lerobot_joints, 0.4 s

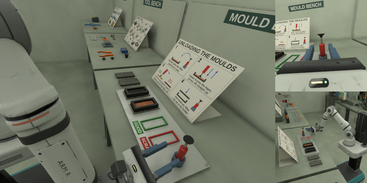R joints 66 45 115 -58 -87 -163, 473 -459 94, 98 -12 15, -12 -99 0, 46. Torso joints 426. Base. Camera 256 -567 452, 49 65 -58, 83 -54 9
{"j1.pos": 65.8, "j2.pos": 44.5, "j3.pos": 114.8, "j4.pos": -57.9, "j5.pos": -87.5, "j6.pos": -162.6, "grip.pos": 42, "t1.pos": 426.0, "forward.pos": 0.0, "left.pos": 0.0, "turn_left.pos": 0.0}

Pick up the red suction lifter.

{"j1.pos": 65.6, "j2.pos": 45.3, "j3.pos": 114.0, "j4.pos": -57.7, "j5.pos": -87.4, "j6.pos": -162.3, "grip.pos": 42, "t1.pos": 426.1, "forward.pos": 0.0, "left.pos": 0.0, "turn_left.pos": 0.0}
